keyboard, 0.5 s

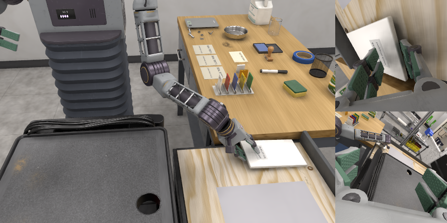R -421 314 676, 93 37 -3, 9 -31 -95, 112. L 289 738 699, 63 77 6, -77 64 -6, 45. Camera 1645, 0 62 78, 100 0 0

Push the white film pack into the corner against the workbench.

R> a1 L> a16 s2 j2 x1
